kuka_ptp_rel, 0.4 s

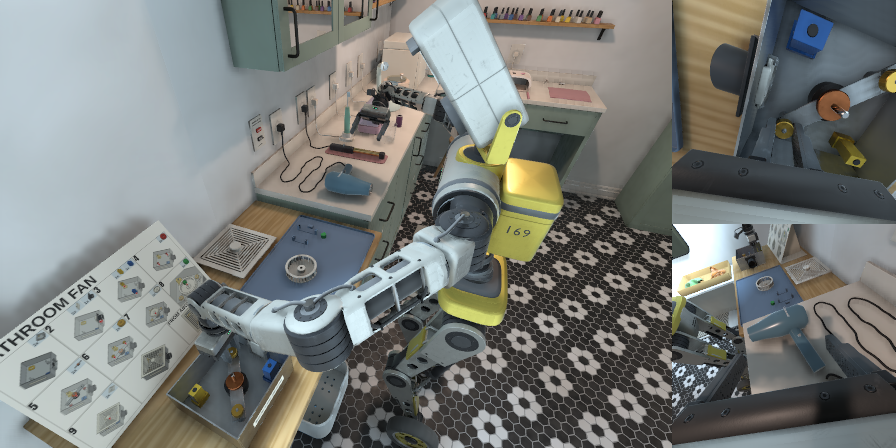R joints 72 72 -68 50 -43 101 -98, 442 -464 241, 14 81 -57, 98 -17 0, 110. L joints 84 59 -107 72 -86 68 -166, 481 430 50, 0 0 -100, -3 100 0, 23. Torso joints 457. Base. Camera 101 685 773, 29 -71 -64, -93 -38 0

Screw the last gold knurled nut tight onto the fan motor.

R: PTP_REL {A1 -0.06, A2 -0.04, A3 -0.02, A4 -0.09, A5 0.01, A6 0.00, A7 -0.09}
L: PTP_REL {A1 1.26, A2 -0.24, A3 -2.13, A4 0.00, A5 0.95, A6 -0.79, A7 19.18}
L: GRIP(36.7)
